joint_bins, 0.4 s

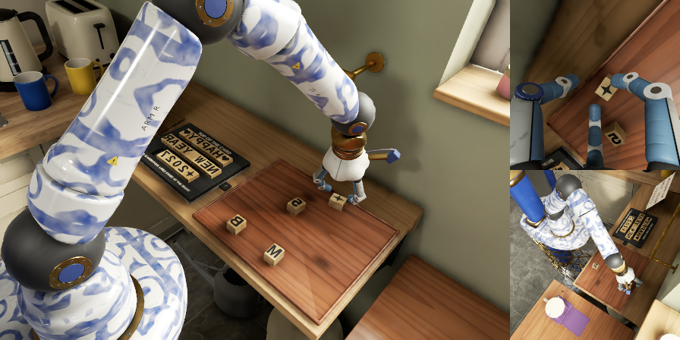R joints 6 34 -12 101 32 31 128, 602 -107 56, 34 7 -94, -92 -18 -34, 48, tips 0 -32 146, 28 16 146, -28 16 147. Torso joints 584. Base. Camera 20 -359 605, 57 51 -65, 69 -72 4

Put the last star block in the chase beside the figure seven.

131 132 131 129 132 122 123 81 128 130 128 126 127 128 129 127 128 128 128 128 128
